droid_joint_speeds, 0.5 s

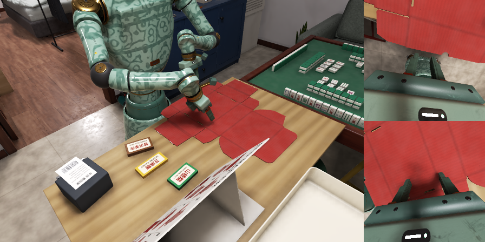R joints 69 25 -73 77 99 -77 -13, 558 -58 819, 7 43 -90, 99 -16 0, 70. L joints 38 24 -63 127 84 -145 130, 351 81 818, 22 0 -97, 0 -100 0, 30. Torso joints 297. Base. Camera 1080 -636 1442, -58 49 -65, 68 73 -5

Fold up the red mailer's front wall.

[0.02, -0.39, 0.03, -0.65, 0.12, -0.05, -0.55, 0.36, -0.17, 0.06, -0.28, -0.21, -1.24, 0.88, -0.58, 0.73, 0.001, 0.000, 0.000, 0.000]
